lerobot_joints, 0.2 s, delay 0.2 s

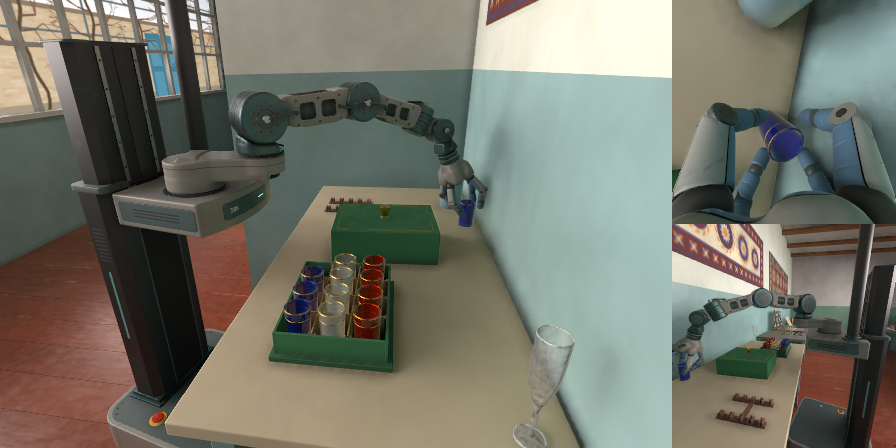R joints -22 -28 78 38 15 40 60, 672 504 68, 39 16 -91, 87 -40 30, 62, tips 0 -41 157, 40 0 157, 0 40 157, -40 0 158. Torso joints 566. Base. Camera 708 -690 481, -35 85 -39, 93 37 -2
{"j1.pos": -22.3, "j2.pos": -27.8, "j3.pos": 78.3, "j4.pos": 38.3, "j5.pos": 14.7, "j6.pos": 39.8, "j7.pos": 60.3, "grip.pos": 39, "thumb_x.pos": 0.0, "thumb_y.pos": -40.7, "thumb_z.pos": 157.5, "index_x.pos": 40.2, "index_y.pos": 0.0, "index_z.pos": 157.1, "middle_x.pos": 0.0, "middle_y.pos": 40.3, "middle_z.pos": 157.3, "ring_x.pos": -40.3, "ring_y.pos": 0.0, "ring_z.pos": 157.8, "t1.pos": 565.6, "forward.pos": 0.0, "left.pos": 0.0, "turn_left.pos": 0.0}

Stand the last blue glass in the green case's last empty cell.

{"j1.pos": -22.2, "j2.pos": -27.9, "j3.pos": 78.3, "j4.pos": 38.4, "j5.pos": 14.7, "j6.pos": 39.8, "j7.pos": 60.3, "grip.pos": 31, "thumb_x.pos": 0.0, "thumb_y.pos": -33.3, "thumb_z.pos": 157.5, "index_x.pos": 34.6, "index_y.pos": 0.0, "index_z.pos": 157.1, "middle_x.pos": 0.0, "middle_y.pos": 33.7, "middle_z.pos": 157.3, "ring_x.pos": -31.9, "ring_y.pos": 0.0, "ring_z.pos": 157.8, "t1.pos": 565.6, "forward.pos": 0.0, "left.pos": 0.0, "turn_left.pos": 0.0}
